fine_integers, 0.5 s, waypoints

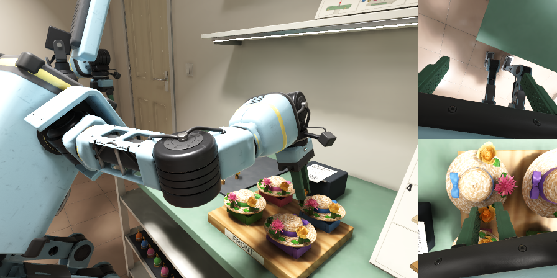R 444 -649 98, 4 -28 -96, -100 -7 -2, 24. L 366 215 205, 0 0 -100, 0 -100 0, 110. Base. Camera -104 -849 407, 69 65 -31, 68 -73 0
44420,-64903,9808,21539,-20061,3241,2352,36588,21474,20521,31408,-5,7,11000,0,0,0

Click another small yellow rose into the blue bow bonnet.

44427,-64991,8933,21537,-20063,3240,21,36597,21478,20515,31408,-5,5,11000,8,5,4
